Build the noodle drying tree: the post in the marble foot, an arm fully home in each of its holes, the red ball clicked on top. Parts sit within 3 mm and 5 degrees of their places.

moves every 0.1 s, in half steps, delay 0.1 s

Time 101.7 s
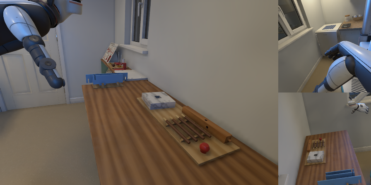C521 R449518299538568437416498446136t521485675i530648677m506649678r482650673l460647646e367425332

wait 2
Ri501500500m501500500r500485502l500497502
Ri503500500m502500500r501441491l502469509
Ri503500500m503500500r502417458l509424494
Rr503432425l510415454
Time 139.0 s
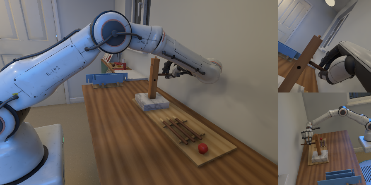C521 R545548455475570566479429567011t521549677i534581679m509582678r486561579l469559572e481499355

R509470471500502500500t500498500i500503500m500503500
R512468463496504502500
R510478461490510503500i500503500r500499502l500499502
R511494453479522504500r500497509l501497508
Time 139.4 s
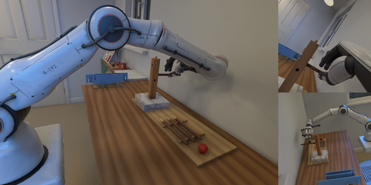C521 R547543449476572565481430569016t521547677i534584679m509585678r486561579l469559572e480496353

R514508443469536507500r500498507l501498506
R515520435463546508500t501500500r500499504l502497505
R515528429459550506500r500498505l501498504
R516536421457552508500
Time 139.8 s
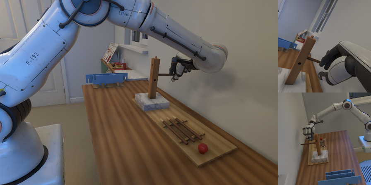C521 R551547436488584552507448585017t521547677i534585679m509585678r486558587l470555579e469483346

R517540417457554510500r500499504
R517546413459556508500r500500503l500500502
R517548411461558506500r500501502l500501502
R515550417463556506500r500501502
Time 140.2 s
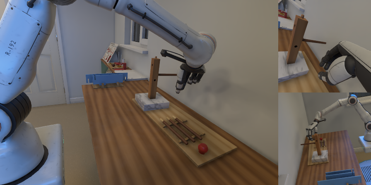C521 R556559413498597525552480583017t521547677i534585679m509585678r486557593l470555584e451471340

R512548425468550503500
R511546433472546501500
R508544439478544500500
R508544444482538500500
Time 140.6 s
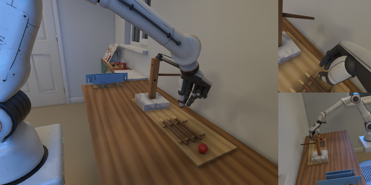C521 R559570397500600507580496560017t522547677i534585679m509585678r486557594l470555584e446468339

R507544450484532498500
R504544462488524499500
R500542482494512499500
R498534496
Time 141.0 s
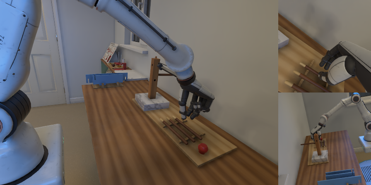C521 R561578389500600500589500545017t522547677i534585679m509585678r486557594l470555584e446468340

hold
R498502500
hold
hold
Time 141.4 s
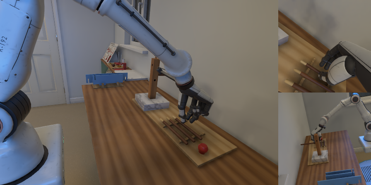C521 R561582389500600500589500545017t522547677i534585679m509585678r486557594l470555584e447469340

R498520500
R498538500500502498500
R498542498
R500530498
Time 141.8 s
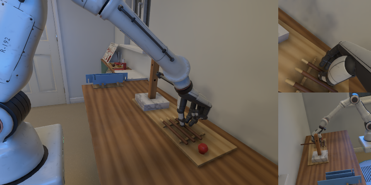C521 R561587389501600499589500545017t522547677i534585679m509585678r486557594l470555584e449470341

R498516498
hold
hold
hold
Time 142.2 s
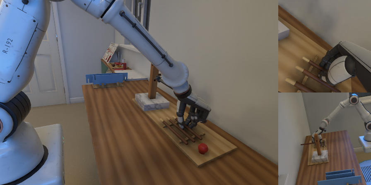C521 R561590389501600499590499545016t522548677i534585679m509585678r486557594l470555584e451470342

R498500500t500506500i500493500m500495500
hold
Rt500507499i500492499m500495500
Rt500504499i499497499m500499500
Rt500508497i499496498m500498498r500500498l501500499
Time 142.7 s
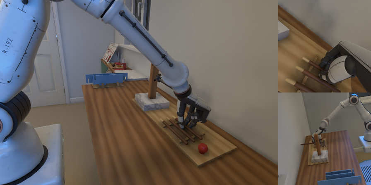C521 R561590389501600499590499545009t521550678i534580679m509581679r486557594l470555584e451470342

Rt501512497i499495498m500496498r500500496l501501496
Rt501512496i499494498m500496498r500500496
Rt501511497r500500496l501501496
Rr500500496l501501497
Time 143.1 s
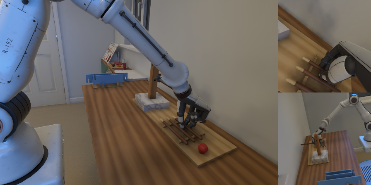C521 R561590389501600499590500545008t521551677i534580678m509581678r486557589l470556580e451471342

Rr500500496l501501497
Rr500501496l500501497
R500486500r500501496l500500497
R500462500r499501496l500501497
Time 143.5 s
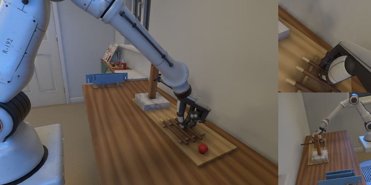C521 R561590389501600499590500545008t521551677i534580678m509581678r486558585l470558576e451471342

R500438504498496498500
R497428514496490498500r499501497l500501498
R495424534491478493500
R492414557483462486500r500502498l500501498
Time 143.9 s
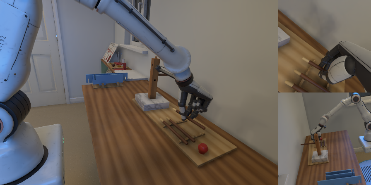C521 R561577391503600497587499550008t521551677i534580678m509581678r486559581l469559573e446468341

R488406575478450482500
R483404585476444479500
R481406587474442477500
R481406589474440475500
